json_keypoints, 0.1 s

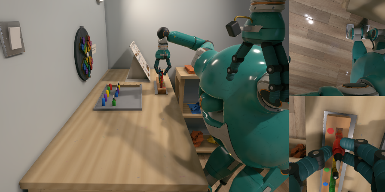R 167 -518 132, -1 0 -100, 100 -9 -1, 10, tips 0 -14 146, 12 12 147, -12 13 146. L 242 285 309, 0 0 -100, 0 -100 0, 126, tips 0 75 145, 12 -74 147, -12 -74 147. Base. Camera 580 645 441, -23 -91 -35, -97 25 0
{"right": {"points": [168.3, -517.2, 252.3, 152.2, -516.2, 132.5, 181.7, -518.8, 132.2], "thumb": [0.0, -14.1, 145.8], "index": [11.5, 12.3, 146.8], "middle": [-11.5, 12.9, 146.5]}, "left": {"points": [242.2, 285.0, 429.1, 242.3, 211.9, 309.1, 242.4, 358.0, 309.1], "thumb": [0.0, 75.1, 145.4], "index": [11.5, -74.0, 146.6], "middle": [-11.5, -74.0, 146.6]}, "base": [0.0, 0.0, 0.000]}

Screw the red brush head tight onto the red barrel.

{"right": {"points": [168.3, -517.2, 252.1, 157.0, -516.7, 132.2, 176.9, -518.4, 132.0], "thumb": [0.0, 3.9, 136.8], "index": [11.5, 2.3, 141.8], "middle": [-11.5, 2.9, 141.5]}, "left": {"points": [242.1, 284.8, 429.4, 242.2, 211.7, 309.4, 242.3, 357.8, 309.4]}, "base": [-0.1, -0.1, 0.000]}
